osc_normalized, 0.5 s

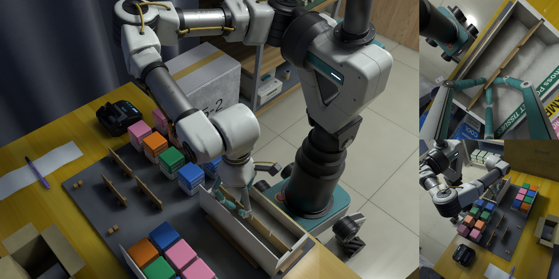R 403 71 45, -8 4 -100, 95 30 -6, 14, tips 0 -14 199, 12 7 199, -12 7 199. Base. Camera 708 423 822, -35 -56 -75, -84 54 -1

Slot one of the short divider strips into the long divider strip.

[0.081, -0.091, 0.427, -0.005, -0.011, -0.041, 0.84, 0.000, 0.000, 0.000, 0.000, 0.000, 0.000, 0.000, 0.000, 0.000, 0.000, 0.000, 0.000]
